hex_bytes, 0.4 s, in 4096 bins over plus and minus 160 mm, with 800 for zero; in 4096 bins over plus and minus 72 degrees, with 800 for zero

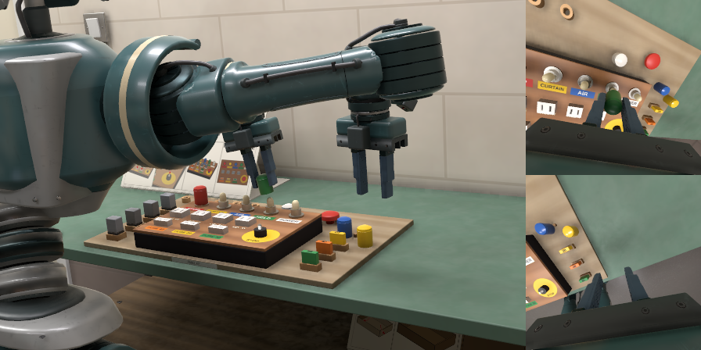R 155 368 1234, 0 100 -1, 73 -1 -68, 40. L -34 409 1494, 17 98 -9, 87 -19 -46, 28. Base. Camera 530, -2 26 97, 100 9 0

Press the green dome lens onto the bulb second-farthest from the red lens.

800800800800800800A3680480D80E7FF804806D10800800800
